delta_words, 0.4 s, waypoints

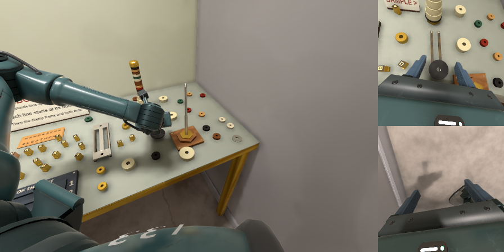R 325 954 -276, -3 98 -19, -83 -13 -54, 110. L -130 394 449, -15 71 69, 98 1 21, 70. Base. Head 21 42. Camera 1273, 0 67 74, 100 0 0

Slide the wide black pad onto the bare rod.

R right 0 L down 4 B500500500 E500499
